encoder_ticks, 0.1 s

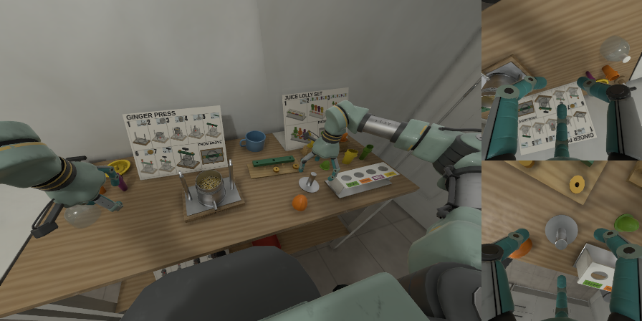R joints 88 69 -93 95 -123 103 -87, 464 -453 111, 0 1 -100, -16 -99 -1, 112, tips 0 -64 146, 55 32 147, -56 32 146. L joints 144 43 -145 134 -111 62 164, 439 249 231, 37 3 -93, -16 99 -3, 56, tips 0 36 147, 31 -18 146, -31 -18 147. Torso joints 403. Base. Head -16 43. Camera 105 -24 593, 70 -20 -69, -27 -96 0
3053,2836,991,3130,649,3218,1059,112,0,-64,146,55,32,147,-56,32,146,3688,2534,398,3573,781,2759,3909,56,0,36,147,31,-18,146,-31,-18,147,403,0,0,2048,1867,2539

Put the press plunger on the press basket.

3044,2836,991,3131,650,3207,1066,108,0,-59,146,53,31,146,-52,30,146,3688,2534,398,3573,781,2759,3909,56,0,36,147,31,-18,147,-32,-18,147,403,0,0,2048,1866,2539
